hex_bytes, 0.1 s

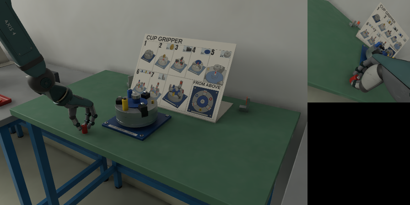R -260 475 813, -1 100 0, 76 0 65, 12, tips 15 31 124, 24 58 126, 6 59 125. Base. Camera 505, -1 43 90, 100 3 0

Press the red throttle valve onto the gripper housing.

7F2833753800800800FFF800800800800800800800800800800800800
